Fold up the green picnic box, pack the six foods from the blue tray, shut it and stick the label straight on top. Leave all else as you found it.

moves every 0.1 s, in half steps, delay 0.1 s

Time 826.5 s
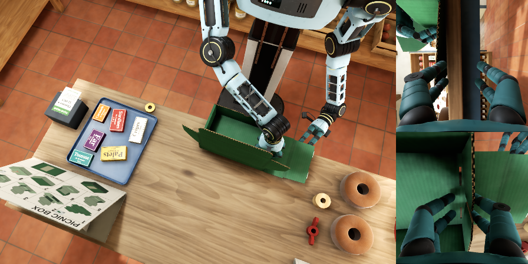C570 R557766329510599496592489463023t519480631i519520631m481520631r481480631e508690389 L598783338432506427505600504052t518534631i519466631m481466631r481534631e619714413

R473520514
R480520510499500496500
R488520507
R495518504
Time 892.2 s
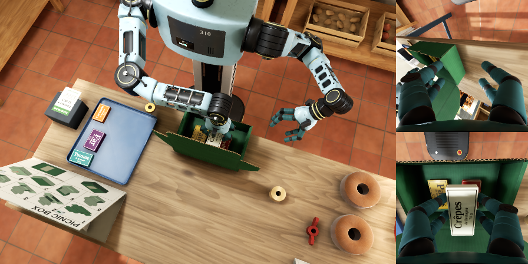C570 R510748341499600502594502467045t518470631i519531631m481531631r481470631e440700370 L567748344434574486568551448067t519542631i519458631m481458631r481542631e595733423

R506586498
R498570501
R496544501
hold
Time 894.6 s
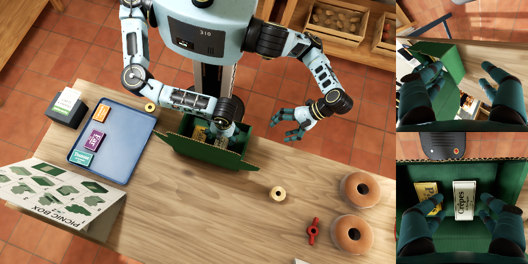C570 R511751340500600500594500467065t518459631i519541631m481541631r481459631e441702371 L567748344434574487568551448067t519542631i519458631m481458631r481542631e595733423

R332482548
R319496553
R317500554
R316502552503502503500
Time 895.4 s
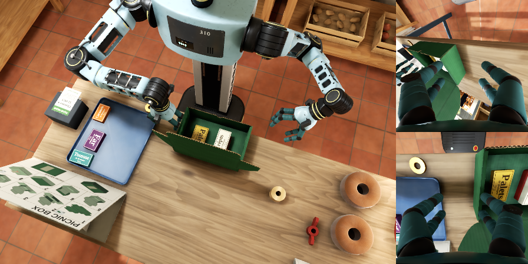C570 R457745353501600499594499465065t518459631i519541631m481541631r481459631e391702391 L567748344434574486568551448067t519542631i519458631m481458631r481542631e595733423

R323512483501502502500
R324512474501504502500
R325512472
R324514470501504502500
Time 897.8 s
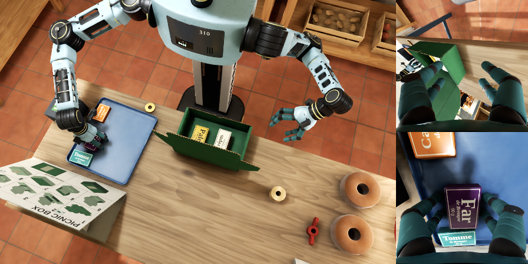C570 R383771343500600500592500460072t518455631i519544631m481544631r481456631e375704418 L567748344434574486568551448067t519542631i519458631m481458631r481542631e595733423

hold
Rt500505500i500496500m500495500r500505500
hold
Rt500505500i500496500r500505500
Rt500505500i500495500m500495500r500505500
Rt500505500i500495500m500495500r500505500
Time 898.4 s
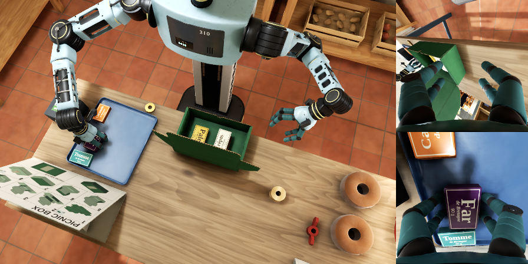C570 R383771343500600500592500460065t518460631i519541631m481540631r481459631e375704418 L567748344434574486568551448067t519542631i519458631m481458631r481542631e595733423

Rt500505500i500495500m500495500r500505500
Rt500505500i500495500m500495500r500505500
Rt500505500i500495500m500495500r500505500
Rt500505500i500495500m500495500r500505500
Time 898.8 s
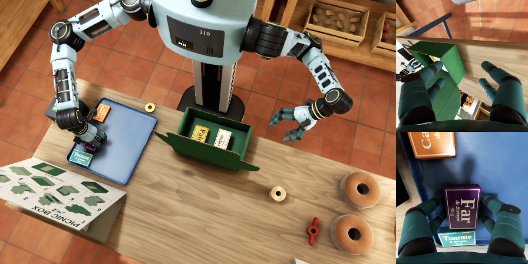C570 R383770343500600500592500460054t518466631i519536631m481536631r481464631e375704418 L567748344434574486568551448067t519542631i519458631m481458631r481542631e595733423

Rt500499500i500500499m500501500r500505500
Rt500502500i500496500m500496500r500503500
R500500500500500500500t500506499i500490499m500490499r500509499
R500494500t500511498i500484497m500483497r500514497
R500470500t500511498i500484497r500516497
R503438501
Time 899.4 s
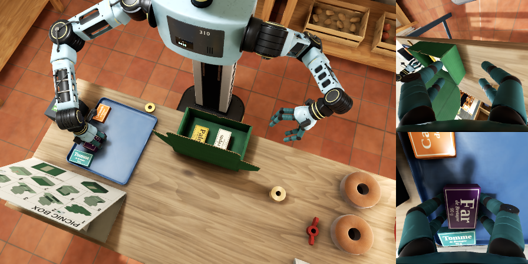C570 R383770343500600500592500460050t518467631i519534631m481534631r481467631e375704418 L567748344434574486568551448067t519542631i519458631m481458631r481542631e595733423

R510404505
R526386507
R570398515500498500500e495466498
R615426521
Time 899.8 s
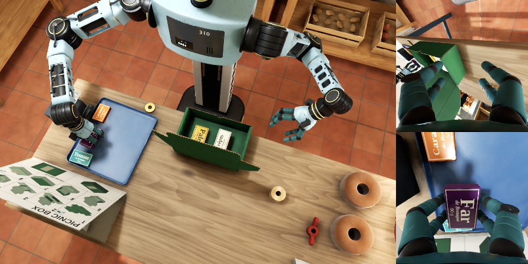C570 R385758343500600500592500460050t518467631i519534631m481533631r481467631e374700419 L567748344434574486568551448067t519542631i519458631m481458631r481542631e595733423

R652456529502496499500
R669474530502496499500
R676484532
R677488534501496497500
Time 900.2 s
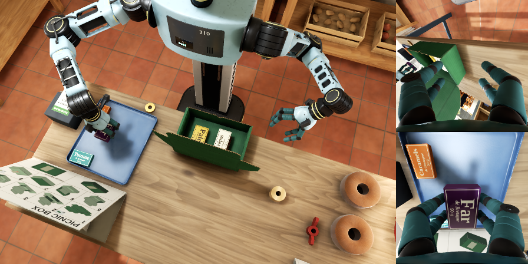C570 R406748346499600500593500462050t518467631i519534631m481533631r481467631e374698416 L567748344434574486568551448067t519542631i519458631m481458631r481542631e595733423

R677488534501496497500
R676488530501496497500e552510410
R674490520501496497500
R672492508499496498500
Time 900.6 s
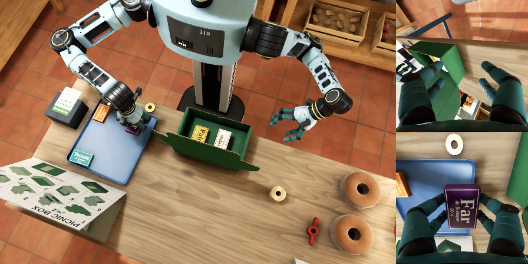C570 R435746351500600500593500464050t518468631i519534631m481533631r481467631e380701404 L567748344434574486568551448067t519542631i519458631m481458631r481542631e595733423

R668492493499496498500
R662494478499496498500
R656494467
R651500463499498498500
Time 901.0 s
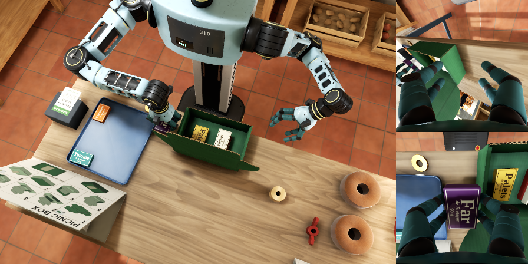C570 R463745351499600500594501466050t518468631i519534631m481533631r481467631e396702386 L567748344434574486568551448067t519542631i519458631m481458631r481542631e595733423

R630520466499498498500
R605544473
R566572484
R532590494e530534500
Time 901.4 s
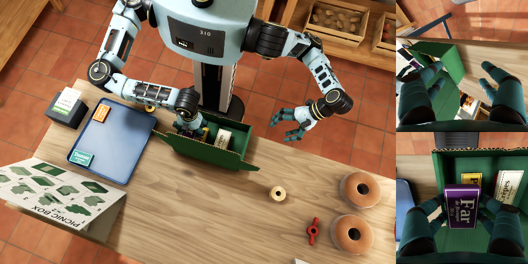C570 R485748345499600501594501467050t518468631i519534631m481533631r481467631e416703375 L567748343434574486568551448067t519542631i519458631m481458631r481542631e595733423

R509588501e508530505
R501572502e501526508
R499544503
R501520502
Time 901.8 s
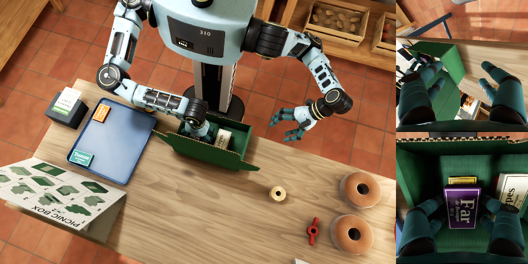C570 R489762344500600501594501467050t518468631i519534631m481533631r481467631e420708375 L567748344434574486568551448067t519542631i519458631m481458631r481542631e595733423

hold
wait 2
Rt500508499i500488498m500488498r500511498
Rt500503500i500496500m500496500r500504500
Rt500499500i500501500m500501500r500499500
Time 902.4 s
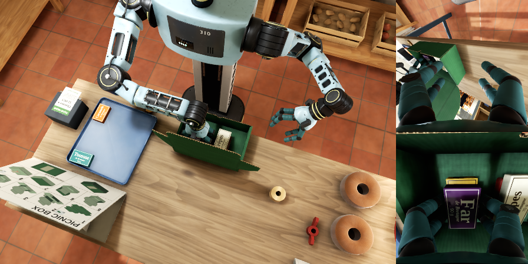C570 R490765343500600500594500467051t518467631i519534631m481534632r481467631e420709375 L567748344434574486568551448067t519542631i519458631m481458631r481542631e595733423

Rt500497500i500503500m500503500r500497500
Rt500495500i500505500m500505500r500495500
Rt500488500i500511500m500511500r500489500
Rt500491500i500508500m500509500r500491500
Rm500505500
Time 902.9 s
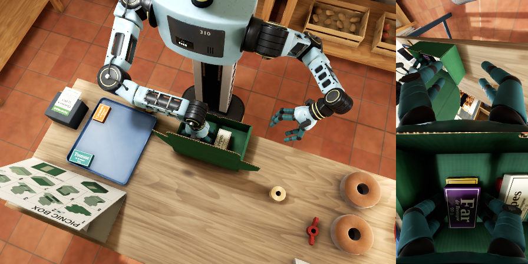C570 R490764343500600500594500467067t518458631i519541631m481541632r481460631e420709375 L567748344434574486568551448067t519542631i519458631m481458631r481542631e595733423

R499496503t500499500
R499470503
R497440503
R488406507500502500500
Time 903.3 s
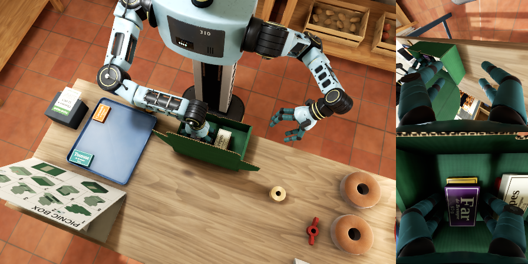C570 R490762343500600500594500467072t518456631i519544631m481544632r481456631e420709375 L567748344434574486568551448067t519542631i519458631m481458631r481542631e595733423

R470390511500508500500
R429410527500522500500
R386444543500536500500
R352476555501546502500e371496567
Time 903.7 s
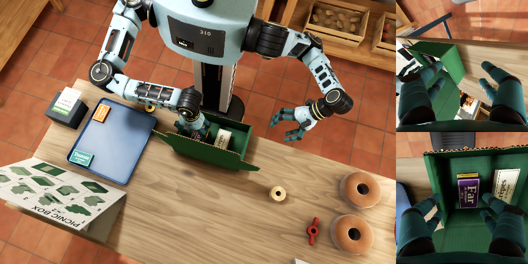C570 R483747346501600500592499461072t518456631i519544631m481544632r481456631e415703375 L567748343434574487568551448067t519542631i519458631m481458631r481542631e595733423

R337494561501552502500
R335502562503556501500
R336504559503560501500
R339508554503566501500
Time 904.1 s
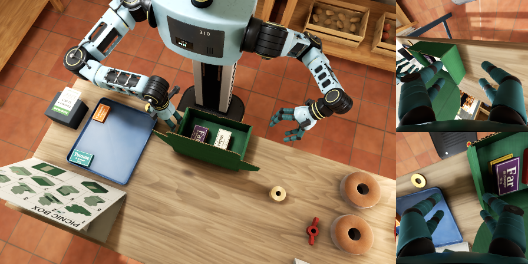C570 R457745355501600499577498436072t518456631i519544631m481544632r481456631e393703389 L567748344434574486568551448067t519542631i519458631m481458631r481542631e595733423

R337510550503572501500
R338512546503580501500
R339514543503584501500
R340514541503586501500
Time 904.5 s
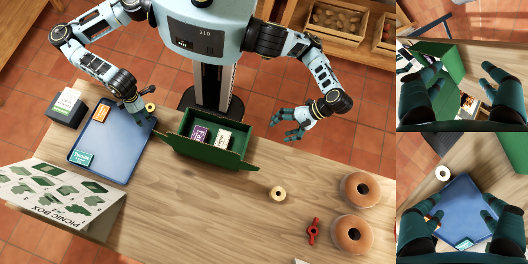C570 R431747362501600499544499410072t518456631i519544631m481544632r481456631e376702412 L567748344434574486568551448067t519542631i519458631m481458631r481542631e595733423

R340514541503586501500
R342514540503586501500
R348512538501584504500
R367510533501572504500
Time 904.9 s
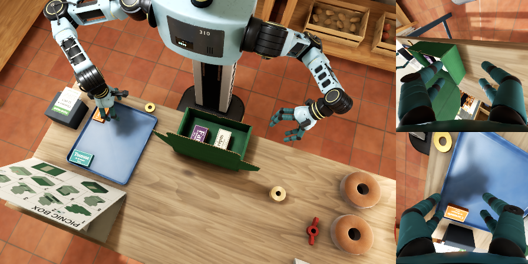C570 R404749369501600500496500400072t518456631i519544631m481544632r481456631e370697435 L567748344434574486568551448067t519542631i519458631m481458631r481542631e595733422

R393508527501558502500
R434504516501536502500
R467502510
R491500504
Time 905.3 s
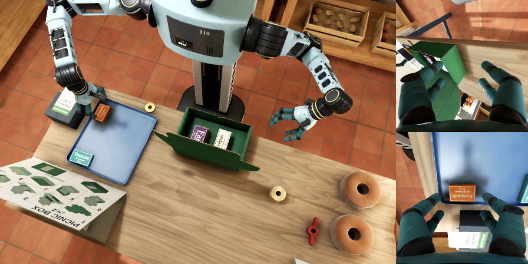C570 R387750372501600500465500406072t518456631i519544631m481544632r481456631e370693447 L567748344434574486568551448067t519542631i519458631m481458631r481542631e595733422

hold
hold
hold
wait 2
R503500501
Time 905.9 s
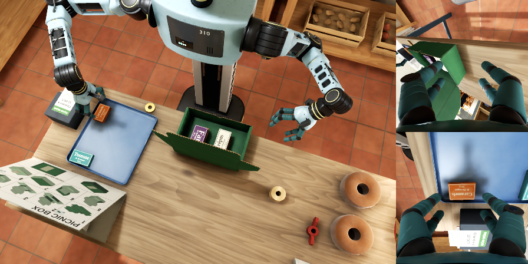C570 R387751373500600500464500407072t518456631i519544631m481544632r481456631e371693447 L567748344434574486568551448067t519542631i519458631m481458631r481542631e595733422

hold
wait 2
R503526501t500494500i500506500m500506500r500494500
R504554499t500492500i500508500m500508500r500492500
R504578499
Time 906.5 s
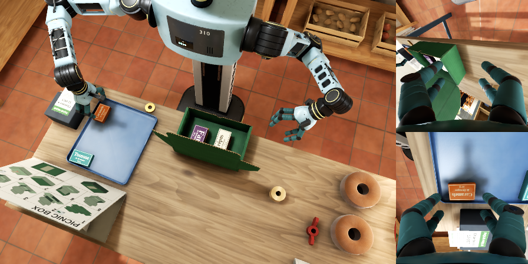C570 R387751373500600500464500407074t518455631i519545631m481545632r481455631e371693447 L567748344434574486568551448067t519542631i519458631m481458631r481542631e595733422

R502582499
R503580501
R503568501e500510489
R501546504
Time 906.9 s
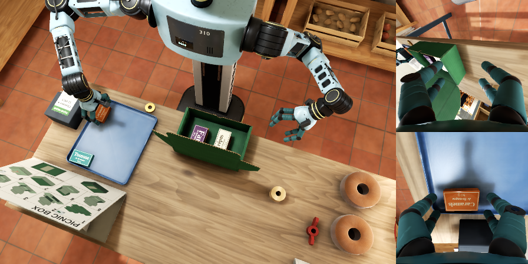C570 R387765372500600501464501407087t518448631i519552631m481552632r481448631e371697445 L567748344434574486568551448067t519542631i519458631m481458631r481542631e595733422

R501522502
hold
hold
Rm500501499
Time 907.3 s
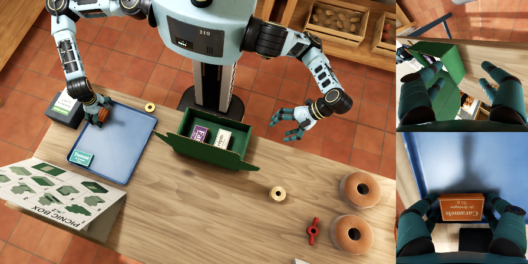C570 R388771372500600501464500407088t518448631i519552631m481552632r481448631e371697444 L567748344434574486568551448067t519542631i519458631m481458631r481542631e595733423

hold
Rt500505500i500496500m500496500r500505500
Rm500495500
Rt500505500i500496500m500495500
Rt500505500i500496500m500495500r500505500
Rt500505500i500496500m500495500r500505500
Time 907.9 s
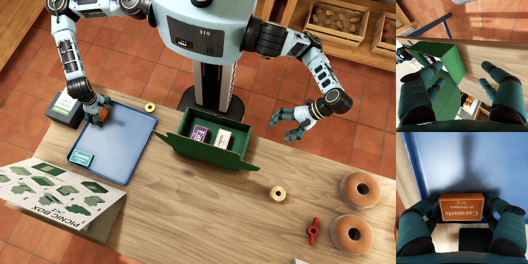C570 R388771372500600500464500407080t518452631i519549631m481548631r481452631e371697444 L567748344434574486568551448067t519542631i519458631m481458631r481542631e595733423

Rt500505500i500496500m500495500r500505500
Rt500505500i500496500m500495500r500505500
Rt500499500i500496500m500501500r500500499
Rt500503500i500495500m500494500r500505500
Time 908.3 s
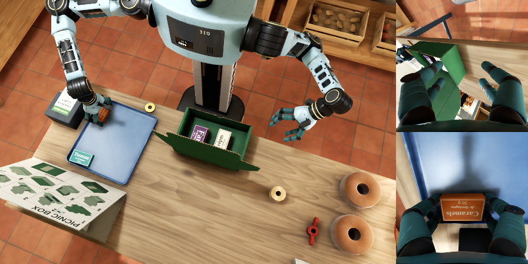C570 R388771372500600500464500407073t518456631i519545631m481545631r481456631e371697444 L567748344434574486568551448067t519542631i519458631m481458631r481542631e595733423

Rt500508500i500489500m500487500r500511500
Rt500512499i500484499m500482499r500517499
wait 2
Rr500515499
R501494502t500510500
R501468502
R503436501
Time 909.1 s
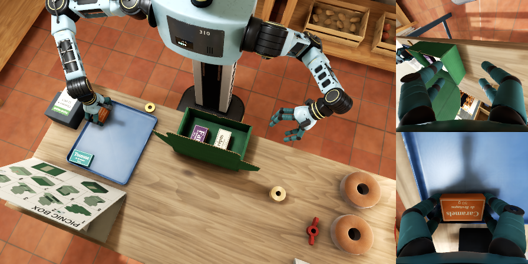C570 R388770372500600500464500407070t518458631i519544631m481544631r481458631e371697444 L567748344434574486568551448067t519542631i519458631m481458631r481542631e595733423

R513400500
R531384497
R577398490
R625426485500498500500
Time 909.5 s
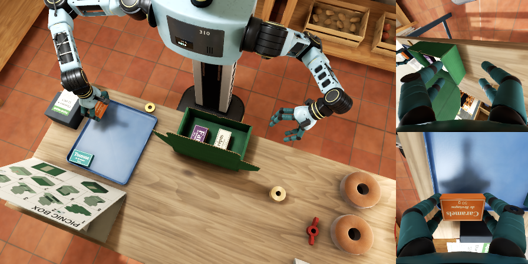C570 R390755372500600500464500407070t518458631i519544631m481544631r481458631e370694446 L567748344434574486568551448067t519542631i519458631m481458631r481542631e595733423

R661456480
R675472477502496499500e508530379
R678482474
R677486470
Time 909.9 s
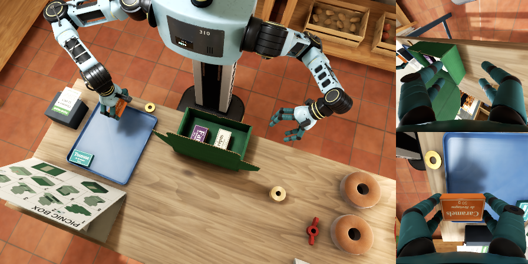C570 R416747368500600500465500406070t518458631i519544631m481544631r481458631e371697433 L567748344434574486569551448067t519542631i519458631m481458631r481542631e595733423

R670490464499498498500
R665492457
R659496451
R658496447e607508364
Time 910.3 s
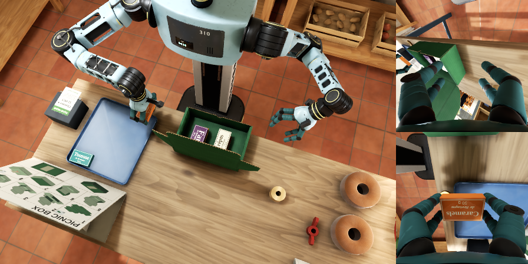C570 R443745362499600500466500406070t518458631i519544631m481544631r481458631e379703407 L567748344434574486569551448067t519542631i519458631m481458631r481542631e595733422

R654498444499498498500e610486378
R654496444e622472388
R652498445
R652498445
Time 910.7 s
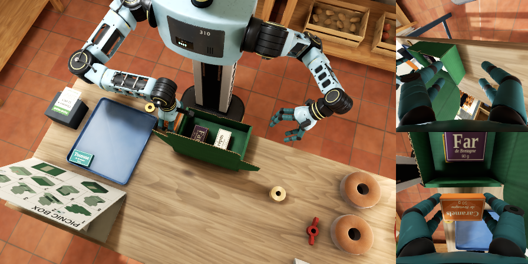C570 R469745352499600501467501406070t518458631i519544631m481544631r481458631e398702385 L567748343434574486569551448067t519542631i519458631m481458631r481542631e595733423

R652498443
R652498443
R651502446
R643510448
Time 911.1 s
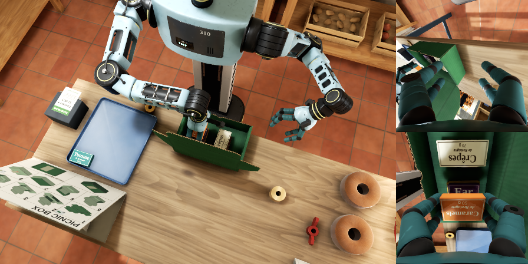C570 R494745342499600502467501406070t518458631i519544631m481544631r481458631e422700373 L567748343434574486569551448067t519542631i519458631m481458631r481542631e595733423

R609540461
R570568476
R533580490e537528507
R509570496e515524505
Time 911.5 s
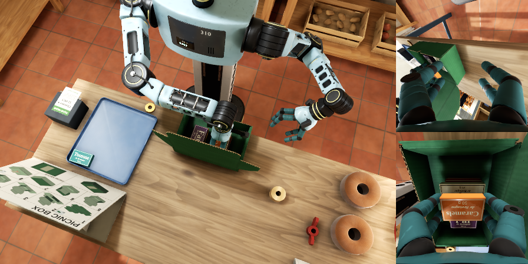C570 R512752336499600502467501406070t518458631i519544631m481544631r481458631e443700371 L567748344434574486568551448067t519542631i519458631m481458631r481542631e595733423

R500546500
hold
hold
hold
